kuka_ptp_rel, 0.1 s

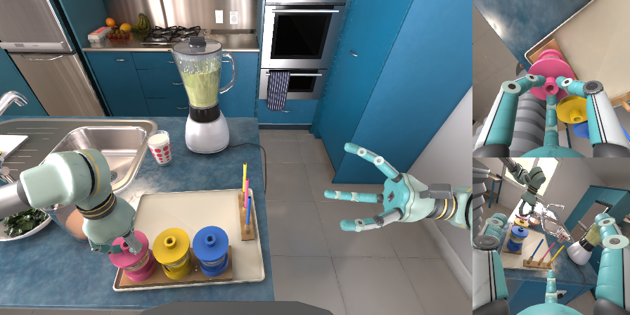R joints 4 49 6 116 153 -74 48, 393 -210 292, 21 98 0, 98 -21 0, 142, tips 0 -82 146, 71 41 147, -71 41 146. L joints 59 56 -63 135 124 -128 -61, 352 252 140, 0 0 -100, 100 -1 0, 19, tips 0 17 145, 16 -9 145, -15 -8 145. Torso joints 503. Base. Head 0 43. Camera 108 -1 643, 73 0 -68, 0 -100 0

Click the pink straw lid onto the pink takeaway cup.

L: GRIP(22.7)
L: SET_thumb({thumb_x 0.0, thumb_y 1.3, thumb_z 0.2})
L: SET_index({index_x 1.3, index_y -1.1, index_z 0.1})
L: SET_middle({middle_x -1.1, middle_y -1.1, middle_z 0.2})
